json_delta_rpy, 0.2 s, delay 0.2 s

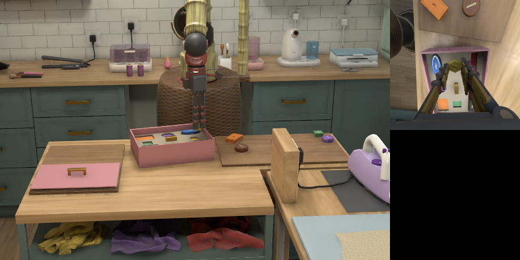R 491 -8 118, -1 1 -100, 97 25 -1, 29. Camera 2557 -10 829, -94 0 -34, 0 100 -1

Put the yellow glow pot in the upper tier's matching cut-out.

{"arm": {"position": {"x": -0.3, "y": 0.4, "z": 0.2}, "grip": 0.17}}
